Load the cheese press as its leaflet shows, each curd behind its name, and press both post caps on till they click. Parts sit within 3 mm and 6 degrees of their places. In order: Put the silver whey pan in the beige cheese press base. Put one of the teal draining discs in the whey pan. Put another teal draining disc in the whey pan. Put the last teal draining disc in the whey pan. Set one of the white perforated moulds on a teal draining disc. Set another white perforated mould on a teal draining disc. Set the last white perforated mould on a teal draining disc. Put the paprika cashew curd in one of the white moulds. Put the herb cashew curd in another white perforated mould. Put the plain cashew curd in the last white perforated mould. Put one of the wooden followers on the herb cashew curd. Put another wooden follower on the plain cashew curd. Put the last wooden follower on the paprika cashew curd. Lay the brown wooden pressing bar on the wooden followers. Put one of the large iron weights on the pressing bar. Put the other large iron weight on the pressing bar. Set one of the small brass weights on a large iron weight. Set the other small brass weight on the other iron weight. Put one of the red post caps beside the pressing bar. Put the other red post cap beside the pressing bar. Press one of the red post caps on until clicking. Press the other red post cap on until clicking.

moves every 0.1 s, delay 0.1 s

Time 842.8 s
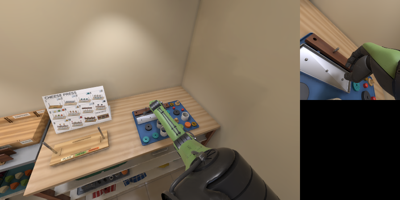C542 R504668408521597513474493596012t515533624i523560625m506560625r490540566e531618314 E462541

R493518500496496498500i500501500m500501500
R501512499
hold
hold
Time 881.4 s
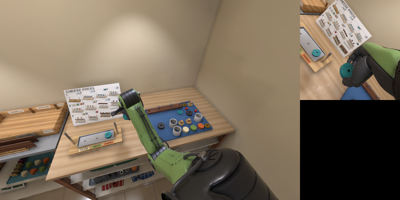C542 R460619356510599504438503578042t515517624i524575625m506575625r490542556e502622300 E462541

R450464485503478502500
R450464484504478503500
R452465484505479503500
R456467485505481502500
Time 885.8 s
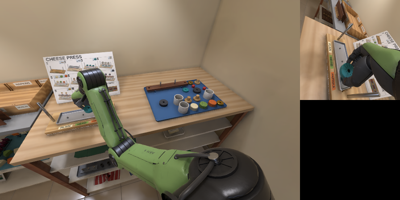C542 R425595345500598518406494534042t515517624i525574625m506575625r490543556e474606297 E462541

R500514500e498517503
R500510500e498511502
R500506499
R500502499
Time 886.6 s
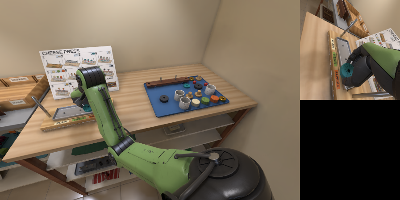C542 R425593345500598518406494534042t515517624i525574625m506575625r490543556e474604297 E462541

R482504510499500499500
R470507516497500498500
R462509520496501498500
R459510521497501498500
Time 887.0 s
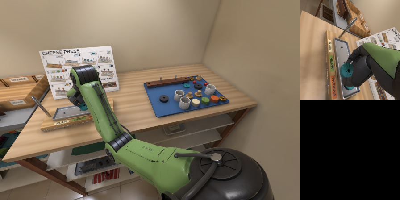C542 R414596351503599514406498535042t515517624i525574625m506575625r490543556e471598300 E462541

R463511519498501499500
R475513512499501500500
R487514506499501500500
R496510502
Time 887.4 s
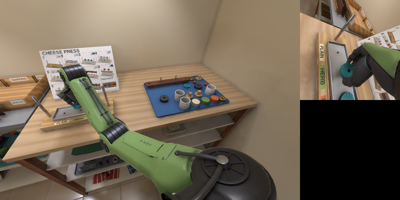C542 R403601357505599511407500536042t515517624i525574625m506575625r490543556e468591303 E462541

hold
hold
hold
R500503499500501501500
R500506499499501501500
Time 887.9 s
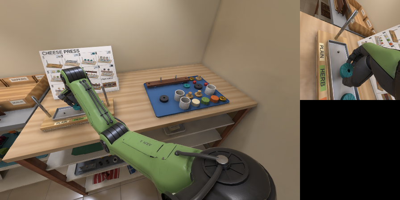C542 R403602357504599511407500536042t515517624i525574625m506575625r490543556e469592303 E462541

R500508499499501501500
R500508500
R501510500
R501510500
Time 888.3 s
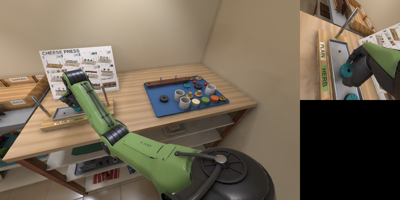C542 R403605356503599510407499538042t515517624i525574625m506575625r490543556e469595302 E462541

R500507500
Ri498492498m501493498
R500500500
hold
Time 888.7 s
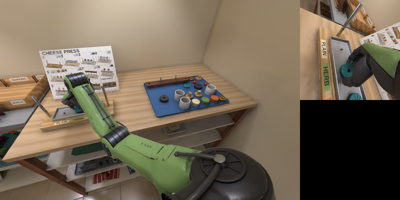C542 R403608356503599510407499538042t515517624i524574625m506575625r490543556e470595302 E462541

Rt501512498i499494499m500495499
Rt500504500i500498500m500498500
Rt500499500i500501500m500501500
Rt500498500i500502500m500502500
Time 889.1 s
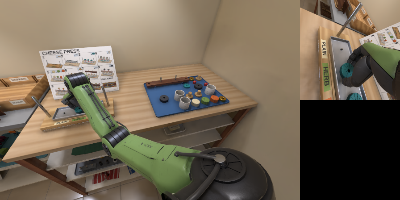C542 R403608356503599510407499538044t515516625i524575625m507575625r490543556e470595302 E462541

Rt500497500i500503500m500503500
Rt500496500i500504500m500504500
Ri500504500m500505500r500498504
Ri500503500r500497506
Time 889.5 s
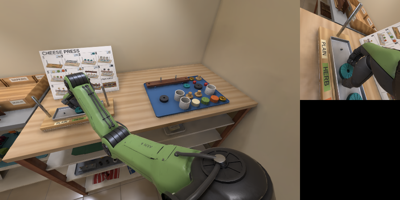C542 R403608356503599510407499538052t515512625i524579625m507579625r490543556e470595302 E462541

Rr500497507
Ri500501500r500499505
R500498500t500501500r500500504
R500490500
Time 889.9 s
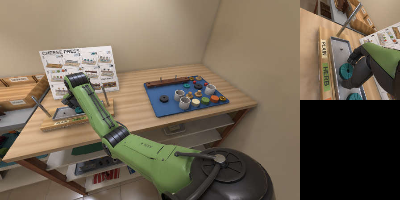C542 R403608356503599510407499538055t515511625i524581625m507582625r490540564e470595302 E462541

R502480502499502500500
R511470513498508500500
R523468525496514499500
R535475537495518498500
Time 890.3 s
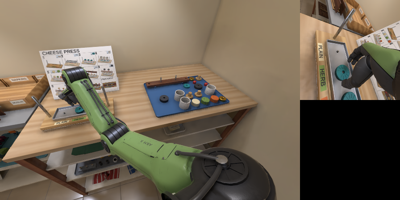C542 R406598360504600508410500544055t515512625i524581625m507582625r490540566e470589307 E462541

R543485543495520497500
R548492544496521497500
R551496542496521498500
R555499539496521497500
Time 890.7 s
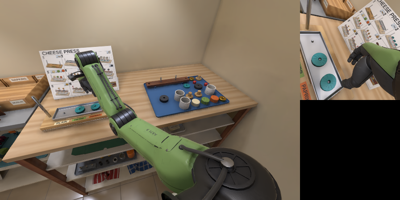C542 R424593376509600499427507568055t515512625i524581625m507582625r490540566e479584319 E462541

R558499535496520497500
R559500531496520497500
R561501528497520497500
R562501526497520497500
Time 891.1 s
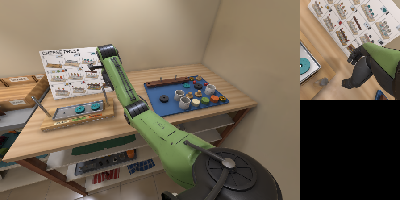C542 R447592390511599490451514586055t515512625i524581625m507582625r490540566e491583328 E462541

R563501524498521497500
R564501522498521498500
R564502521499521498500
R564502520499521498500
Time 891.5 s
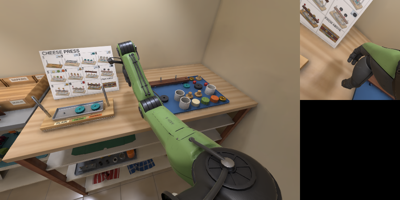C542 R473593400510598484479518596055t515512625i524581625m507582625r490540566e506583334 E462541

R564502520500521498500
R565502519501521498500
R565502518502521499500
R564502517503521499500
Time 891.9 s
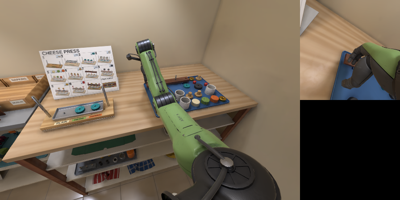C542 R500593408507598481510518598055t515512625i524581625m507582625r490540566e521582338 E462541

R564502516504521499500
R564503515504520499500
R565503515505519499500
R564503515506519499500
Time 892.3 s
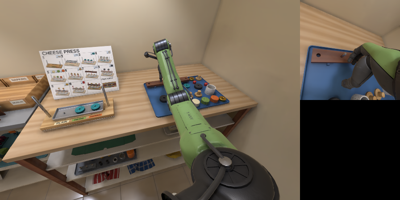C542 R526594416503599484539513591055t515512625i524581625m507582625r490540566e535579339 E462541

R564505514507519499500
R563508513507518499500
R561513512507517499500
R553521511507516500500
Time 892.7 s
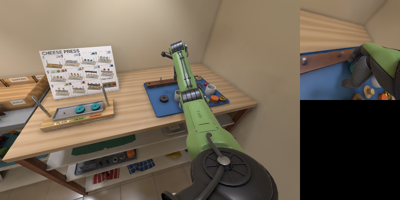C542 R553597422501600493562505579055t515512625i524581625m507582625r490540566e547577338 E462541

R542529508506514500500
R524529504503509500500
R509524502501505500500
R500514500
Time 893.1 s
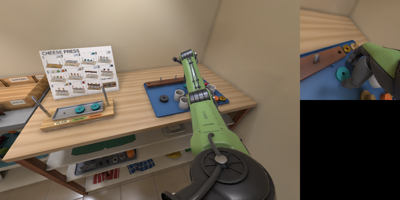C542 R568608425499600499574501567055t515512625i524581625m507582625r490540566e551578336 E462541

hold
hold
hold
R500505500
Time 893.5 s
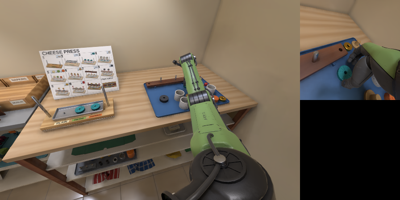C542 R568610425500600500575501566055t515512625i524581625m507582625r490540566e551579336 E462541

R499511500501501499500
R499513500
R499511500
R500507499
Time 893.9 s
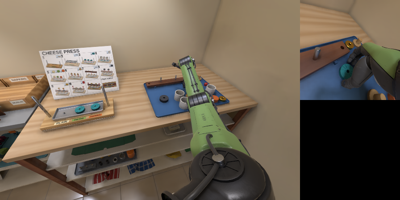C542 R568615425500600500576499566055t515512625i524581625m507582625r490540566e551581335 E462541

hold
hold
R500499500
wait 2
Rt500505500i500495501m499495500
hold
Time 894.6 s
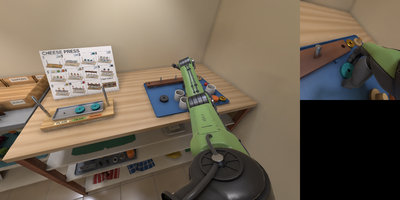C542 R568616425501600500576499565053t515513625i524580625m507581625r490540566e551581335 E462541

Ri500495500m500495500
Rt500504500i500494500m500495500
Rt500500499i500493500m500495500
Rt500501500i500499500m500499500
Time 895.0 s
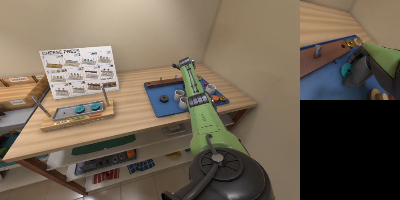C542 R568616425501600500576499565044t515515625i524574626m506575626r490540566e551581335 E462541

Rt501508499i499498499m500498499r500500499
Rt501515498i499497499m500497499r500500497
Rt501516497i499493498m500494498
Rr500500497
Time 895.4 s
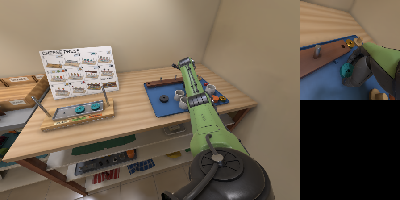C542 R568616425501600500576499565042t515518624i524575626m506575625r490540563e551581335 E462541

R499494500t501515498i499491499m500492498r500500497
R498484499500499500500i499491499
R489473498500497500500r500500497
R474466495500493499500
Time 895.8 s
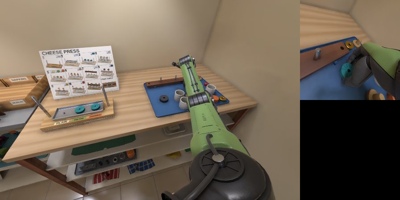C542 R566610425501600500574499567042t515517624i524574626m506574625r490540560e551580336 E462541

R457467491499489499500r500501497
R445474488498487500500
R438482487497485501500
R436487486497484501500r500501499
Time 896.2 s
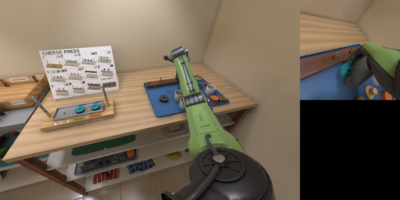C542 R545599421501600498561500579042t515517625i524574626m506574625r490541557e545583337 E462541

R436490486498482501500
R435492485499481501500
R435493484499481501500
R435494483499480501500
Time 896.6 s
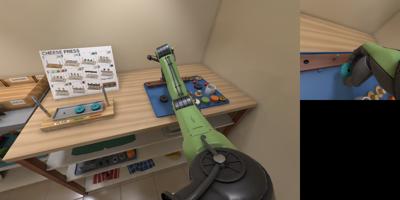C542 R518595414501600497538502592042t515517625i524574626m506574625r490542556e533587336 E462541

R435494483499479501500
R435494483499479501500
R435494482499479501500
R435495480500478501500
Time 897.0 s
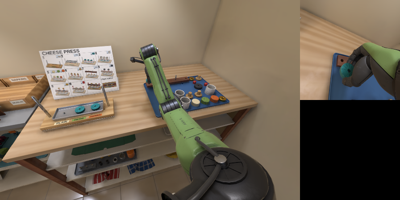C542 R492593406501600496508504600042t515517625i524574626m506574625r490542556e518590334 E462541

R435495479500478501500
R435495479500478501500
R435495478500479501500
R436496476500479501500
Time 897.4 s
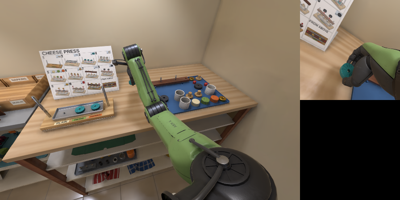C542 R465591397501600497477504597042t515517625i524574626m506574625r490542556e502590330 E462541

R437495475500480501500
R437496474500480501500
R438496472500480501500
R439496470500481501500
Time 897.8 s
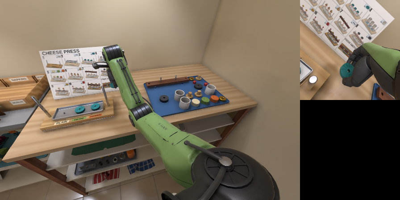C542 R440590387501600497449503586042t515517625i524574626m506574625r490542556e487587324 E462541

R440497468500482501500
R441498466501482501500
R442499464501482501500
R443499462501483502500
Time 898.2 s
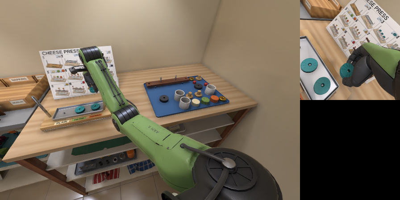C542 R415589373501600498428502570042t515517625i524574626m506574625r490542556e474582316 E462541

R445502461501484502500t500516497r500501499
R446505461502485502500
R450513463501486502500
R456522467501487501500
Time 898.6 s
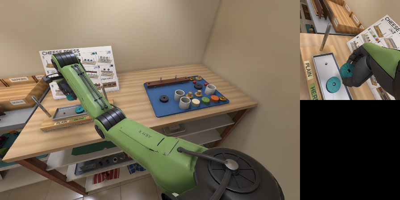C542 R393591358499600500415499552042t514518624i524574626m506574625r490543555e464578307 E462541

R469526476501490500500
R484525487500495500500
R495519495500498500500
R499510498
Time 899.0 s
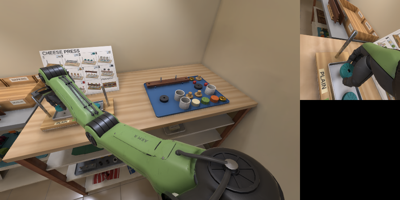C542 R384601351500600500410500543042t514518624i524574626m506574625r490543555e462579302 E462541

hold
R500499500
hold
R500501501
R499505501
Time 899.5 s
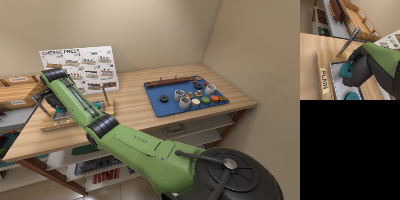C542 R384602351499600500410499543042t514518624i524574626m506574625r490543555e462579302 E462541

R499508500
R499510500
R500510500
R500511500500500500500
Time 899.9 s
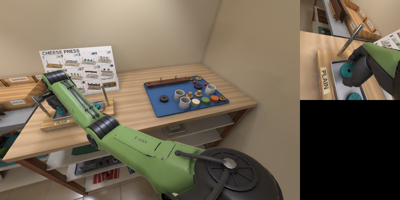C542 R384606351499600500410499543042t514518624i524574626m506574625r490543555e462581302 E462541

R500510500
hold
hold
Rt502515497
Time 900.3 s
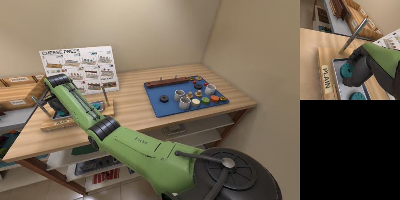C542 R384608351499600500410499543042t514518624i524574626m506574625r490543555e462582302 E462541

hold
hold
Rt501512498i499494499m500495499
Rt500504500i500498500m500498500
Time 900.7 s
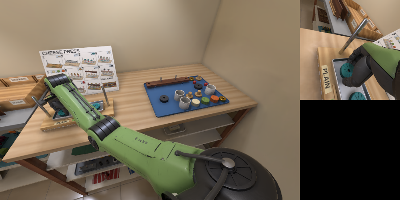C542 R384608351499600500410499543042t515517624i524574626m506575625r490543555e462582302 E462541

Rt500499500i500501500m500501500
Rt500498500i500502500m500502500
Rt500497500i500503500m500503500
Rt500496500i500504500m500504500
